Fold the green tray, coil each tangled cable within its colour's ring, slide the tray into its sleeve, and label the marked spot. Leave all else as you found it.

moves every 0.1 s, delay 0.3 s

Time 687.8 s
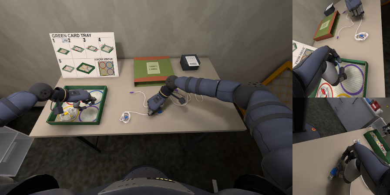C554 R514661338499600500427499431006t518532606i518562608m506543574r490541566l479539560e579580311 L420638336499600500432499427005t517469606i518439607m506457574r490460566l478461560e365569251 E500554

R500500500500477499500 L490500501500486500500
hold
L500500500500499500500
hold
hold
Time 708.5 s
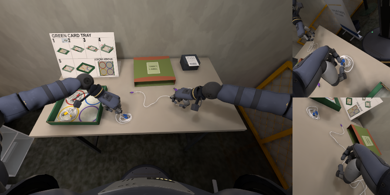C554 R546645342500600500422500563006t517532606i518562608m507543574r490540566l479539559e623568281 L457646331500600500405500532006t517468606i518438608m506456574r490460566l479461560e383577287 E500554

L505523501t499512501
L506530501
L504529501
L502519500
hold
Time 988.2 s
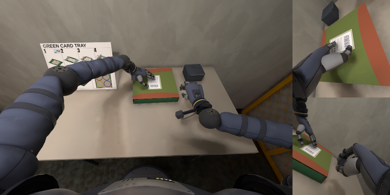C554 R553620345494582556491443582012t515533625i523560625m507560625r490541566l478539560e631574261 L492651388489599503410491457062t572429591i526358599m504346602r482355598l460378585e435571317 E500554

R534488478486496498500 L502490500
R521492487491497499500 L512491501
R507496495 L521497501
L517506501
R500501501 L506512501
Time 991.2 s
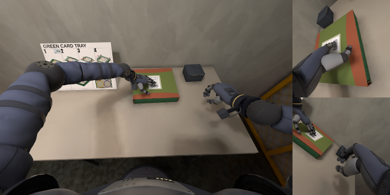C554 R573613332493594534482466592012t515533625i523560625m507560625r490541566l478539560e639552242 L493652375490599503410492457063t572429591i526357598m504345601r482355598l460378585e424564317 E500554

L493512499e501505500
L500510500e505502501
Le503502501
hold
hold
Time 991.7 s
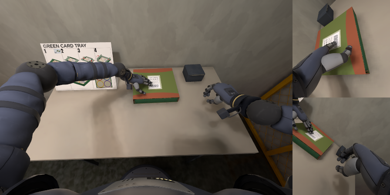C554 R573613332493594534482466592012t515533625i523560625m507560625r490541566l478539560e639552242 L487652375490599503410492457063t572429591i526357598m504346601r482355598l460378585e421564316 E500554

hold
hold
Rt500497500i500504500m500504500 L499487499
Rt500488500i500512500m500512500 L497471498
Rt500480500i500520500m500520500 L490458495499499501500
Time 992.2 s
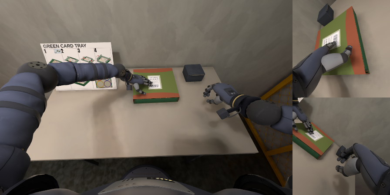C554 R573613332493594533482466592012t515533625i523560625m507560625r490541566l478539560e639553242 L487653375490599503410493457063t572429591i526357598m504345600r482355598l460378585e420564316 E500554

Rt500475499i500525500m500524500 L483456489498498501500e476466494
Rt500474499i500526500m500526500 L474460484497497500500e470466488
Rt500474498i500526499m499526500 L468467479496496500500
L463472476495495500500
L461477473495495501500
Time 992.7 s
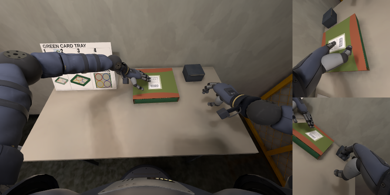C554 R573613332493594533482466592059t515510625i523585626m507584625r490541566l478539560e639552242 L481635372489599501411491456062t572429591i526357598m504346602r482355598l460378585e409549313 E500554

L461480472496496501500
Rt500499500 L461482471497496502500e466483470
L460484469498497502500e468484468
L462487469498497502500e468490465
L466491471498498502500e471499466
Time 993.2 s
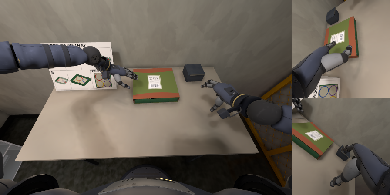C554 R573613332493594533482466592096t515488623i523606624m506606625r490541566l478539560e639552242 L461622358489599494415487449062t572429591i526357598m504346602r482355598l460378585e390539299 E500554

L472495476498499502500e476509471
L484497487e485509482
L494499496
hold
hold
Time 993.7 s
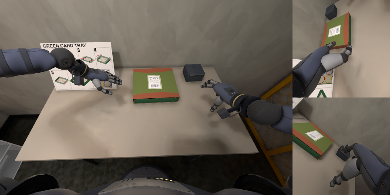C554 R573613332493594533482466592096t515488623i523606624m506606625r490541566l478539560e639552242 L445616344486599491417484446062t572429591i526357598m504346602r482355598l460378585e377538285 E500554

hold
hold
hold
hold
hold
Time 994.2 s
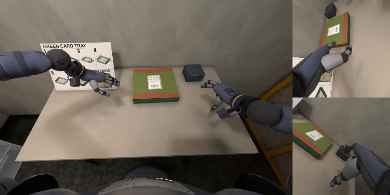C554 R573613332493594533482466592096t515488623i523606624m506606625r490541566l478539560e639552242 L443616343485598491417483446062t572429591i526357598m504346602r482355598l460378585e376539283 E500554

hold
hold
hold
hold
hold
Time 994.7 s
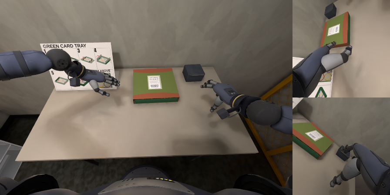C554 R573613332493594533482466592096t515488623i523606624m506606625r490541566l478539560e639552242 L443616343485598491417483446062t572429591i526357598m504346602r482355598l460378585e376539283 E500554

hold
hold
hold
hold
hold
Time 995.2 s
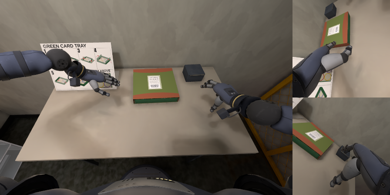C554 R573613332493594533482466592096t515488623i523606624m506606625r490541566l478539560e639552242 L443616343485598491417483446062t572429591i526357598m504346602r482355598l460378585e376539284 E500554

done
